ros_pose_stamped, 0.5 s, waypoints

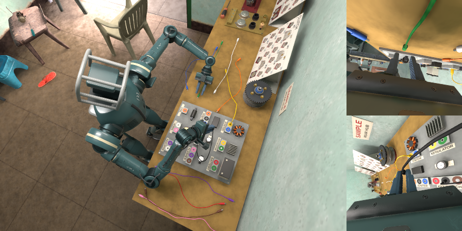R 528 73 199, 47 62 -63, -3 -70 -71, 10. L 371 329 39, -1 -82 -58, 100 -3 2, 27. Base. Camera 555 -267 1231, -22 30 -93, 91 39 -9
right_pose: {position: {x: 0.5277, y: 0.0732, z: 0.1993}, orientation: {x: -0.896, y: 0.106, z: -0.221, w: 0.371}}
right_gripper: {position: 0.0101}
left_pose: {position: {x: 0.3708, y: 0.3294, z: 0.0386}, orientation: {x: 0.641, y: 0.615, z: -0.323, w: 0.326}}
left_gripper: {position: 0.0274}
base: {forward: 0.0000, left: 0.0000, turn_left: 0.000}

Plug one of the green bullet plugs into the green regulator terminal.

right_pose: {position: {x: 0.4826, y: 0.1480, z: 0.1818}, orientation: {x: -0.920, y: -0.101, z: -0.252, w: 0.283}}
right_gripper: {position: 0.0004}
left_pose: {position: {x: 0.3698, y: 0.3297, z: 0.0365}, orientation: {x: 0.634, y: 0.618, z: -0.330, w: 0.328}}
base: {forward: 0.0000, left: 0.0001, turn_left: 0.000}
